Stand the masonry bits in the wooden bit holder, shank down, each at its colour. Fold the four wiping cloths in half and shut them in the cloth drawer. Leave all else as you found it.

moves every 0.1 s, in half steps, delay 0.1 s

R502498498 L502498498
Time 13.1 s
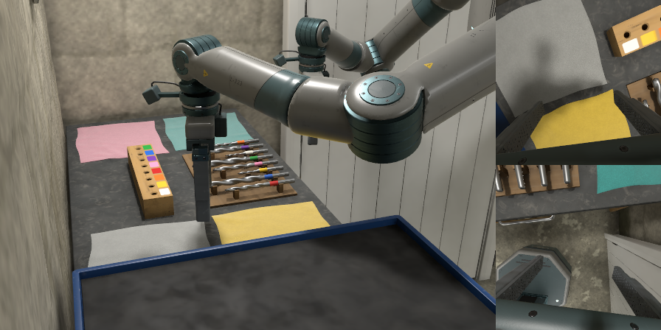C524 R545635603500600500496500600128e598598661 L483621483500600500496500600128e550561430

R502492498 L502492498
R502478498e497482497 L502478498e497482503
R502460500e496464499 L502460500e497462503
R500442500e494448499 L502442498e497448503
R502436500e494442499 L502434498e497442503
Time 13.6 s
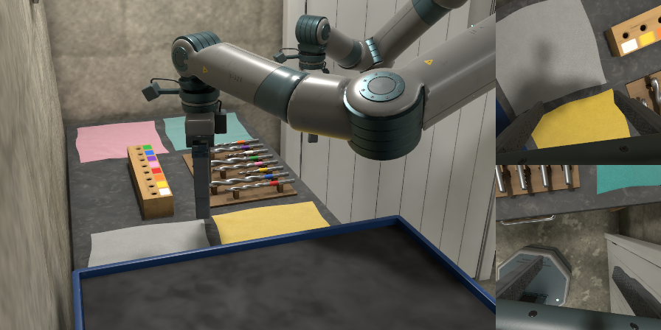C524 R545632602500600500496500600128e598596661 L483619483500600500496500600128e550559430

R502436498e495442497 L502436498e497442503
R502444498e498444498 L502444498e499444506
R502458498e502452498 L502458500e499452506
hold
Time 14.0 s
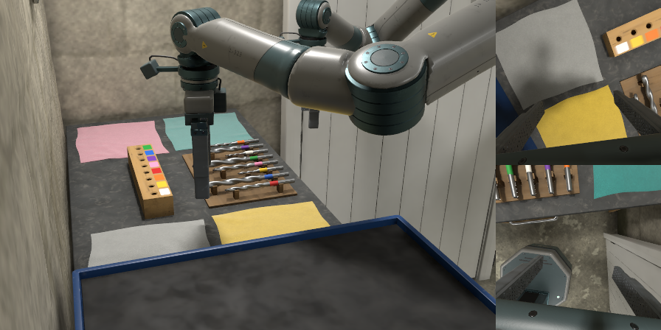C524 R545622602500600500496500600128e598587661 L483609482500600500496500600128e550550430

hold
hold
hold
R492494490500498498492e477494493 L511498494500498500500
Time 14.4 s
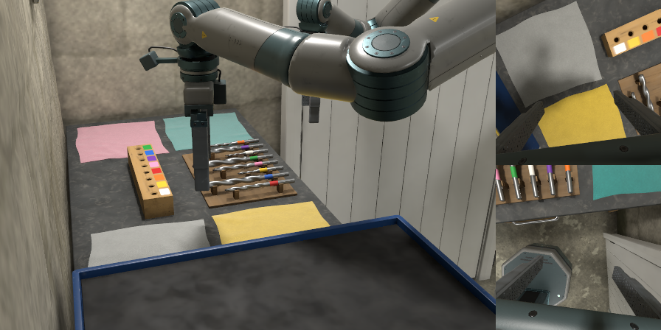C524 R545620602500600500496500600128e598583661 L483606483500600500496500600128e550546430

R480490477501494496474e456486486 L523498489500496500500
R462484457502490492500e422476473 L541498480500494500500
R447482440501486488483e396466461 L554498475500492500500
R434482425501484486500e375450455 L565498471500490500500
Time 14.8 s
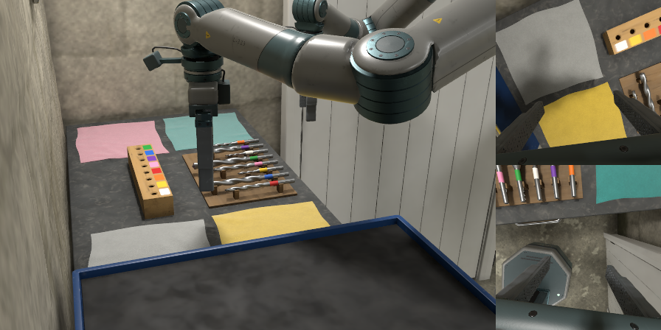C524 R542619600502600500494500600102e593582659 L486606481500600500495500600128e551547428

R425484421501484484485e365434451 L571498466500488500500
R421488420501484484500e364420448 L575498467502488500500
R419490421502486482487e367412441 L577498465502486500500
R419496421502488482500e373410432 L579496466500486500500
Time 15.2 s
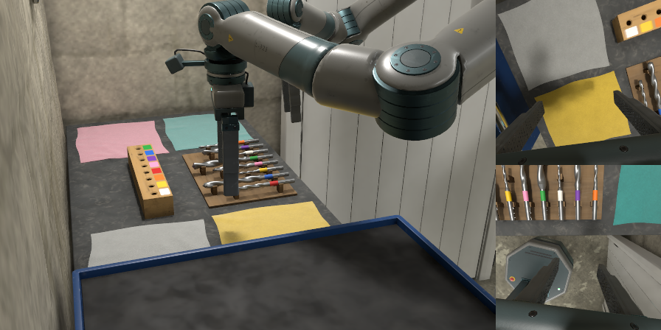C524 R531617588511599502485499599070e573573652 L496606477500600500489500599128e558549419

R416500423504488482488e379406423 L579498466500486498500
R416504425504488482500e388406413 L577498467500488498500
R413508426504490482490e397410398 L577498467500488498500
R413510428504492482500e411430381 L577498467500488498500
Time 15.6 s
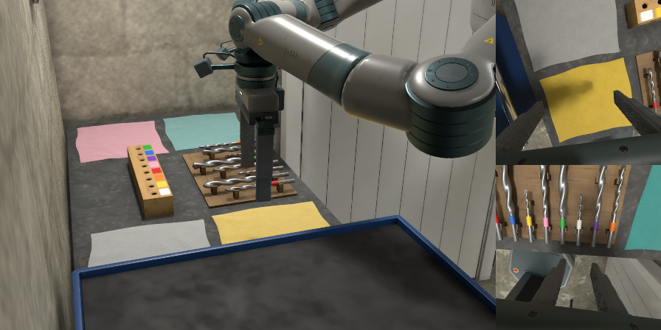C524 R516618574523597506477500597035e549555636 L509606471499600500481500598128e568551407

R415514431503492484495 L577498467500488498500
R423516439503492486500 L570498470500488500500
R436514447503494488500 L560498476500490500500
R453512461502496490500 L545498483
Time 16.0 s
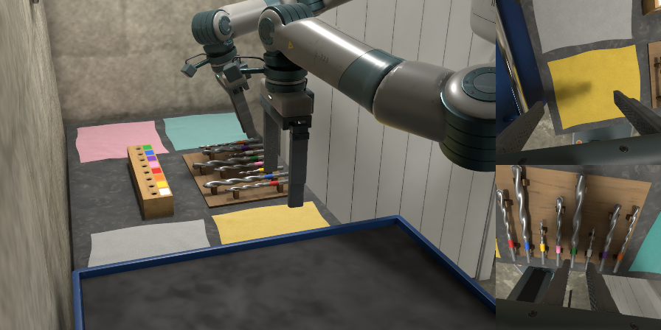C524 R504620564531595509473500596030e541549621 L519606466499600500475500597128e574552401

R469508473 L531496490500496498500
R484506486502498498500 L520498494
R495502495502498500497
R500500500500500500497
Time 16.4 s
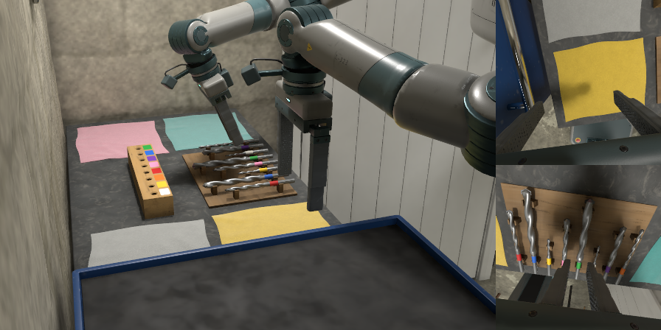C524 R497622559536593510472500596030e537548607 L525606463500600500472500596128e578552398

R502498502500500500500
hold
hold
hold
L502496502
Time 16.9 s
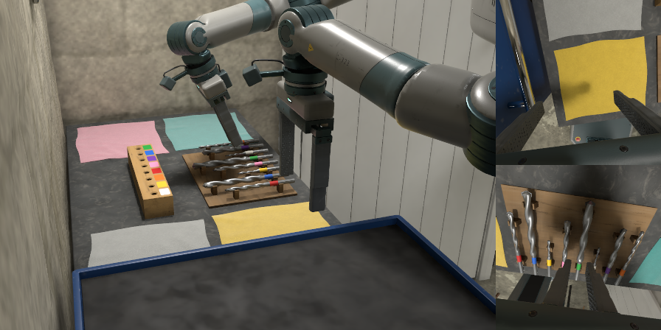C524 R497622558536593511471500596027e537548606 L526606463500600500472500596128e578552398

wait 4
R503498503 L503496503
hold
hold
R503496503 L503496503
hold
hold
hold
R503506503
R503514505
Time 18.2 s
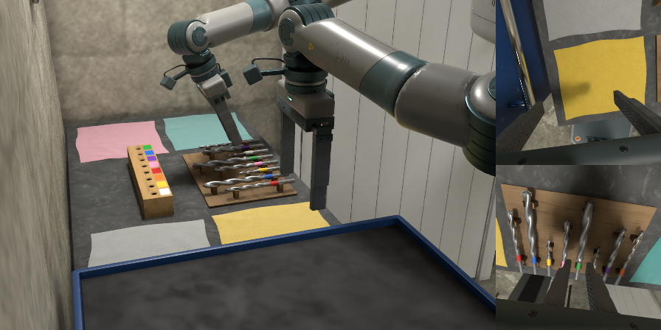C524 R497622559536593511471500596027e537548607 L526606464500600500472500596128e578551398

R503528507
R503540507
R503550507
R503554505
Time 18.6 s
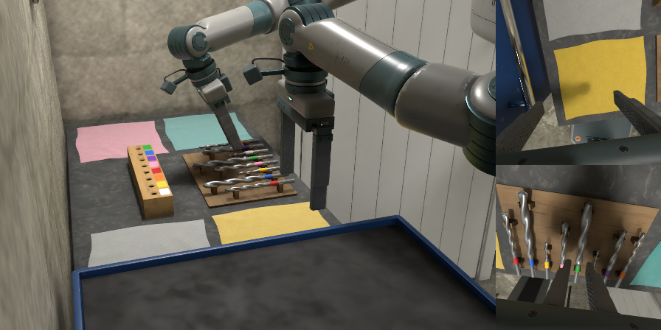C524 R497625559536593511471500596027e538549606 L526606463500600500472500596128e578551398

R503548505500500502500
R503542503
R503532503
R503522503
